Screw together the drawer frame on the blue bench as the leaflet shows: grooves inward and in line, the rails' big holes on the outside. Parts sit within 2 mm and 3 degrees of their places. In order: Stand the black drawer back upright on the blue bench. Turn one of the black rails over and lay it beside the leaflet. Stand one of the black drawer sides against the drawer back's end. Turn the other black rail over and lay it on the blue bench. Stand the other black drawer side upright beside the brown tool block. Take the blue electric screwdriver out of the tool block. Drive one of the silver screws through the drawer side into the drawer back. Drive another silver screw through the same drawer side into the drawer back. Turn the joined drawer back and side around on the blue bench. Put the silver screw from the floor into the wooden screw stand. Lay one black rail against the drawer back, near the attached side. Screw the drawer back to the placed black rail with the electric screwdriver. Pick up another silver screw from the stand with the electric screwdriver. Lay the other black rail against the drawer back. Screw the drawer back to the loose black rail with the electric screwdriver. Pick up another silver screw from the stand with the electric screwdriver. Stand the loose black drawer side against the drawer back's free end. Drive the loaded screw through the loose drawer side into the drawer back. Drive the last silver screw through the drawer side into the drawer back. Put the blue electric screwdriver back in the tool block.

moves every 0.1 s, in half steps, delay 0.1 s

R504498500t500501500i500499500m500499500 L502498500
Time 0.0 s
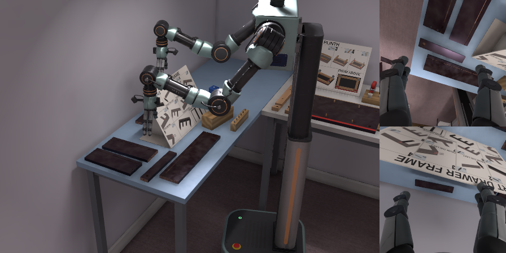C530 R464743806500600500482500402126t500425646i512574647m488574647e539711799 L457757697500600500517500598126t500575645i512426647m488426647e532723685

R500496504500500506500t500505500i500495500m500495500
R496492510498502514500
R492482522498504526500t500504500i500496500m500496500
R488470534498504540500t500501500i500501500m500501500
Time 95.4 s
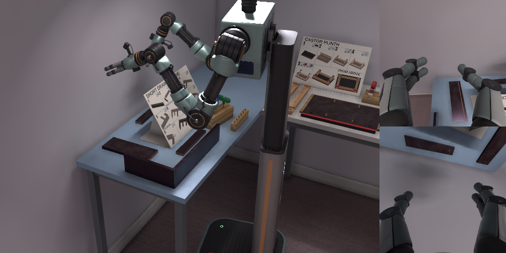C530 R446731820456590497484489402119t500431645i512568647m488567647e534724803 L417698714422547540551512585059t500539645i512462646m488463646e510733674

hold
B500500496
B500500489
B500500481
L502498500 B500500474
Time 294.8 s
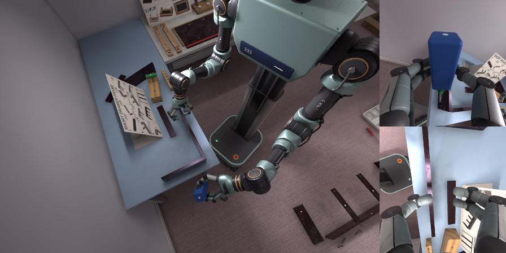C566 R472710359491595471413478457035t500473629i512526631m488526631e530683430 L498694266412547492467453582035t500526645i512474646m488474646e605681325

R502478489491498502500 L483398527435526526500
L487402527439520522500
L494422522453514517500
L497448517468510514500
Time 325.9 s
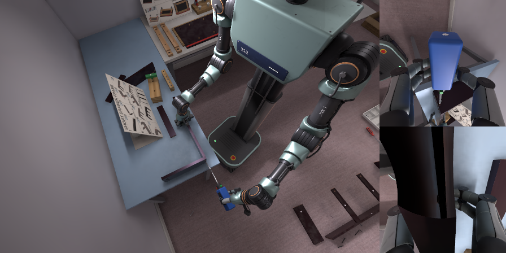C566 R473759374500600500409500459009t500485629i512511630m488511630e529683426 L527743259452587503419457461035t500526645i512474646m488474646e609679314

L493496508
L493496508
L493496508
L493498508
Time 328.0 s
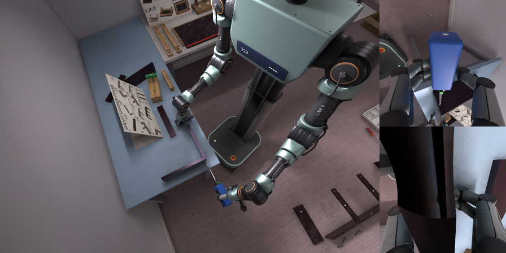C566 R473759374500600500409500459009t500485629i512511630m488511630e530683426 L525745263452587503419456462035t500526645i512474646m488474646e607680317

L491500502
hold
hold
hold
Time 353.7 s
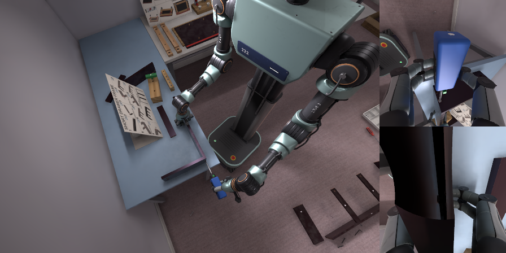C566 R473759375500600500409500459009t500485629i512511630m488511630e529683427 L520745272455589505417461461036t500531647i512478643m488478643e602682324

L488498514502500503500
L487498509506500495500
R513538508506500491500 L486496505509502488500
L490498503508502487500
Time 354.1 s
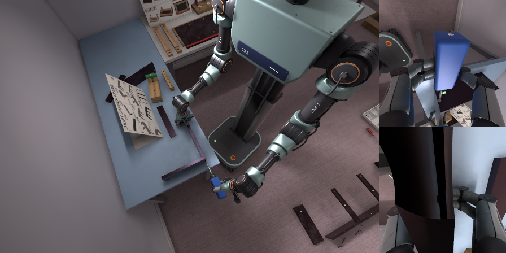C566 R473759375500600500409500459009t500485629i512511630m488511630e529683427 L520745272461592508415467460035t500530647i512478643m488478644e600681323

R513538508504500492500 L491498504507500490500t500457476i500528490m500529489
L492500506505500494500
L493498508503500498500t500459478i500530488m500531487
hold
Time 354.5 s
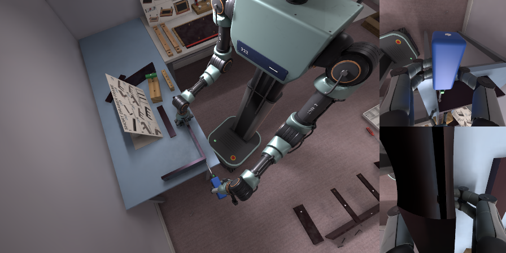C566 R473759375499600500409499459009t500485629i512511630m488511630e530683427 L520745272470594513412477459035t500528645i512476645m488476645e594679319

hold
hold
L492500506504498495500
L492500503506498491500
L494500502504500492500
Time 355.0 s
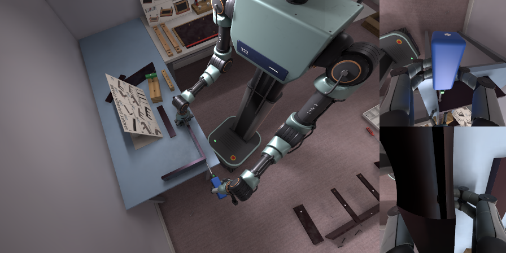C566 R473759375499600500409499459009t500485629i512511630m488511630e529683427 L520744272470595513411478459035t500528645i512476645m488476645e593679319

L497500500t500461480i500532487m500533486
L500498493
L503498488
L507500480500498503500
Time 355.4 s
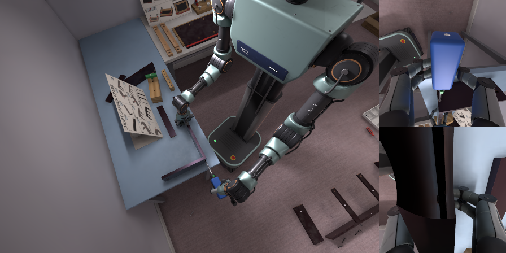C566 R473759375499600500409499459009t500485629i512511630m488511630e530683427 L520745271474595515410483459035t500527645i512475645m488475646e591678317

Rt500518489i500485492m500485492 L509500476498498507500
R510532507t500506497i500494498m500494498 L513500473496498511500
R509524506504500495500t500499500i500500501m500500501 L511500474493500515500
R507518502t500498500i500502500m500502500 L509500478493500515500t500461481i500533486m500534485
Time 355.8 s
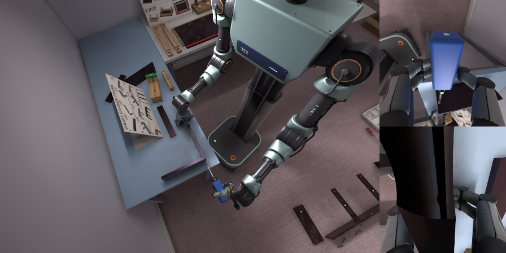C566 R473759375500600500409500459009t500485629i512512630m488512630e529683427 L522745266470595513412478458035t500527645i512475645m488475646e594678315

R503512500502500496500t500496500i500503500m500503500 L505498486496500511500
R502506499t500496500i500504500m500504500 L504496495
R499500498t500489500i500513500m500513500 L502496499
R499500498502502499500t500491500
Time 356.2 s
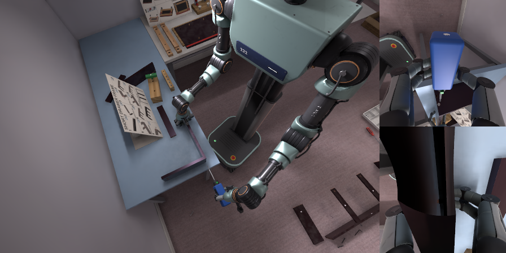C566 R473759375500600500409500459016t500481629i512515630m488515630e530684427 L523745263463592510414470459035t500527645i512475645m488475646e599679314

Rt500493501i500509500m500509500
R501502502500500500500t500498501m500503500
Ri500501500
R502502503
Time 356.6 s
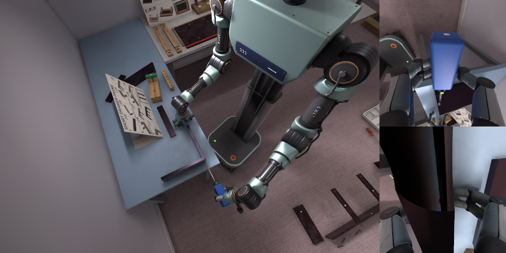C566 R472759374501600500409501459036t500473629i512526630m488526630e530683426 L523745263463592510414470459035t500527645i512475645m488475646e600679314

Lt500462482i500534485m500534484
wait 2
L502498503
hold
L504496502
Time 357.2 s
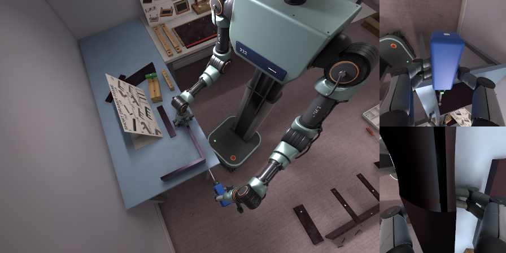C566 R473759374501600501409501459036t500473630i512526630m488526630e529683426 L524745263463592510414470459035t500527645i512475645m488475646e600679314

hold
hold
hold
R502488503 L502482503
R502472503 L501462504
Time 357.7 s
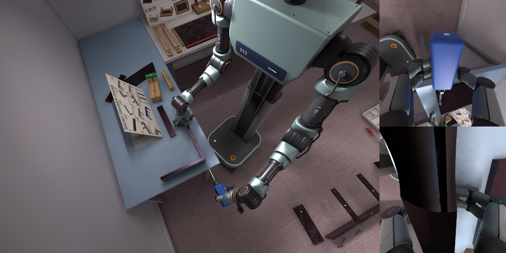C566 R473759374501600501409501459036t500473630i512526630m488526630e529683426 L524745263463592510414470459035t500527645i512475645m488475646e600679314

R501448502 L496436505497506502500
R501428502 L491420504493512508500
R501414502 L478420507485524516500t500462483i500534484m500535483
R500412500498500501500 L463430510478536524500
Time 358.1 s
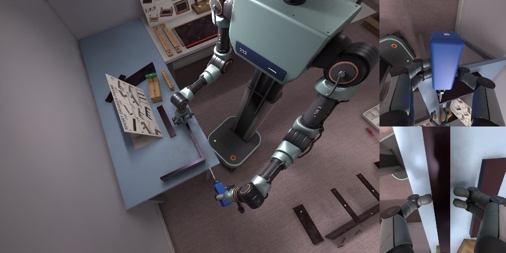C566 R473749374501600500409501459036t500473630i512526630m488526630e531683427 L523734263461592509413467464035t500527645i512475645m488475646e602679314

R495408494494498502500 L452438516471548531500
R492408486486498505500 L447440516466552535500
R485406473477496509500 L449440518460554537500
R483410463471496511500 L451438518456550535500
